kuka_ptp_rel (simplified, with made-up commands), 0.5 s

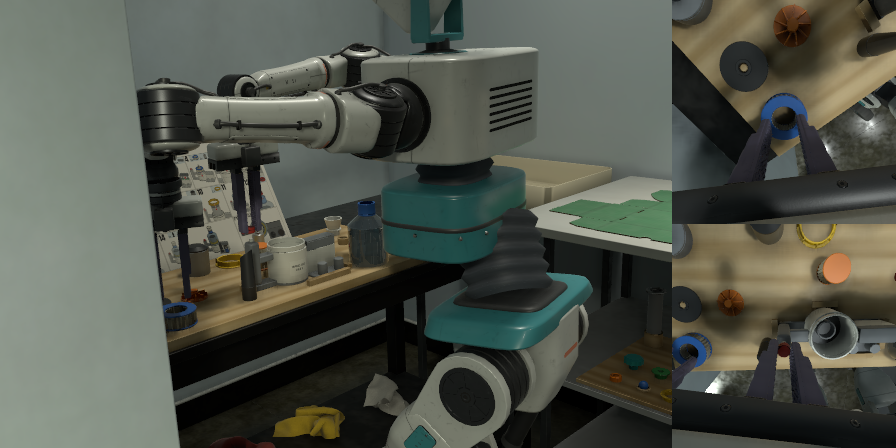R joints 101 -16 -97 66 -76 85 -78, 408 153 154, 0 0 -100, -38 -93 0, 17. L joints 111 69 -122 111 92 -76 -3, 410 355 81, 0 0 -100, -67 -74 0, 35. Torso joints 293. Base. Camera -576 1148 512, 59 -76 -25, -80 -60 -6

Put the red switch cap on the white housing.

R: PTP_REL {A1 -1.86, A2 -0.16, A3 -1.47, A4 -0.03, A5 -1.18, A6 -1.62, A7 -0.01}
R: GRIP(0.2)
L: PTP_REL {A1 -0.04, A2 -0.05, A3 -0.02, A4 -0.11, A5 0.04, A6 0.04, A7 -0.07}
